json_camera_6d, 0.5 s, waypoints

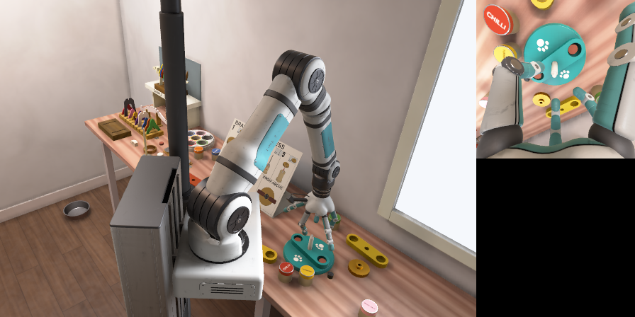R 269 243 1285, -4 85 52, 83 -26 49, 68, tips 0 -42 146, 112 -37 129, 25 34 146, -25 34 147, -113 -37 129. Base. Camera 1004, 4 -85 -52
{"arm": {"position": [0.269, 0.243, 1.285], "rotation": [-0.557, -0.449, 0.699, 0.830, -0.262, 0.493], "gripper": 0.068, "thumb": [0.000, -0.042, 0.146], "index": [0.112, -0.037, 0.129], "middle": [0.025, 0.034, 0.146], "ring": [-0.025, 0.034, 0.147], "little": [-0.113, -0.037, 0.129]}, "base": [0.000, 0.000, 0.000]}

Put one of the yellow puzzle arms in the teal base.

{"arm": {"position": [0.266, 0.331, 1.338], "rotation": [-0.557, -0.450, 0.698, 0.830, -0.266, 0.490], "gripper": 0.069, "thumb": [0.000, -0.043, 0.146], "index": [0.113, -0.037, 0.129], "middle": [0.025, 0.034, 0.146], "ring": [-0.025, 0.035, 0.146], "little": [-0.113, -0.037, 0.129]}, "base": [0.000, 0.000, 0.000]}
